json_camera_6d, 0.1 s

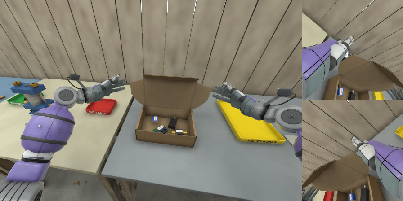R 249 -16 493, -94 -7 34, 34 -40 85, 29, tips 56 104 74, 27 144 97, 4 154 102, -17 142 101. L -109 -48 535, 99 10 11, 6 44 -90, 30, tips 56 -104 74, 27 -144 97, 4 -154 102, -18 -145 97. Base. Head 8 37. Camera 1280, 0 -79 -61
{"right": {"position": [0.249, -0.016, 0.493], "rotation": [-0.074, -0.913, -0.402, 0.339, -0.402, 0.851], "gripper": 0.029, "thumb": [0.056, 0.104, 0.074], "index": [0.027, 0.144, 0.097], "middle": [0.004, 0.154, 0.102], "ring": [-0.017, 0.142, 0.101]}, "left": {"position": [-0.109, -0.048, 0.535], "rotation": [0.139, -0.893, -0.428, 0.059, 0.439, -0.897], "gripper": 0.030, "thumb": [0.056, -0.104, 0.074], "index": [0.027, -0.144, 0.097], "middle": [0.004, -0.154, 0.102], "ring": [-0.018, -0.145, 0.097]}, "base": [0.000, 0.000, 0.000], "head": [0.147, 0.654]}

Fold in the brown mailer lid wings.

{"right": {"position": [0.229, -0.016, 0.494], "rotation": [-0.075, -0.912, -0.402, 0.339, -0.403, 0.850], "gripper": 0.029, "thumb": [0.056, 0.104, 0.074], "index": [0.026, 0.143, 0.098], "middle": [0.004, 0.153, 0.102], "ring": [-0.017, 0.145, 0.097]}, "left": {"position": [-0.085, -0.045, 0.531], "rotation": [0.139, -0.893, -0.428, 0.059, 0.439, -0.897], "gripper": 0.030, "thumb": [0.057, -0.104, 0.074], "index": [0.027, -0.144, 0.097], "middle": [0.004, -0.154, 0.102], "ring": [-0.018, -0.145, 0.097]}, "base": [0.000, 0.000, 0.000], "head": [0.146, 0.654]}
